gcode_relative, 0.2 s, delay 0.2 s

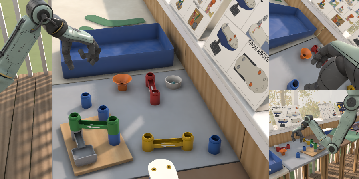R 586 30 196, 0 0 -100, 100 6 0, 59, tips 19 17 149, 31 95 150, 8 95 150, -13 48 79. Base. Camera 213 -1124 857, 38 74 -55, 88 -47 -3

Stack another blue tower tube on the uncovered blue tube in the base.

G91 G1 X-0.1 Y0.1 Z-21.3 A0.0 B0.0 C0.0 S58.8
